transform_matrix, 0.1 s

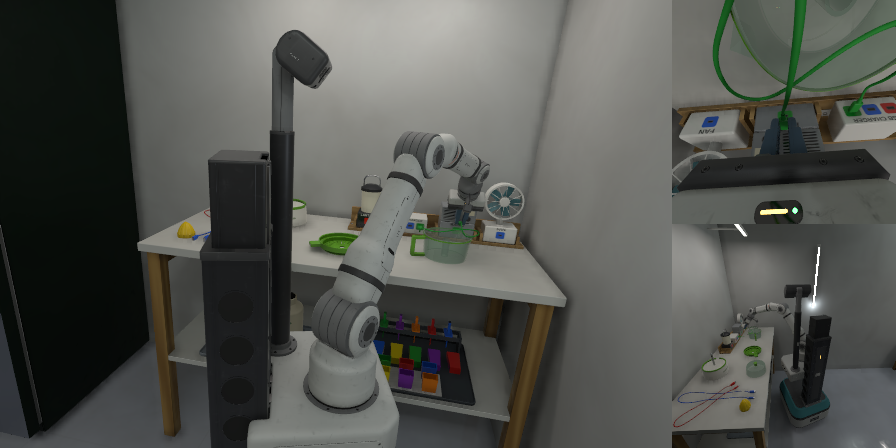R 533 519 94, 16 49 -86, -95 30 0, 11. Base. Camera -70 -689 452, 13 95 -30, 99 -12 6
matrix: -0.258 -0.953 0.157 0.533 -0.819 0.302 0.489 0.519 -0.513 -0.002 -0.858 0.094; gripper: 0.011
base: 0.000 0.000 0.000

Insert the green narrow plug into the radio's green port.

matrix: -0.258 -0.953 0.157 0.535 -0.818 0.302 0.490 0.523 -0.514 -0.002 -0.858 0.065; gripper: 0.002
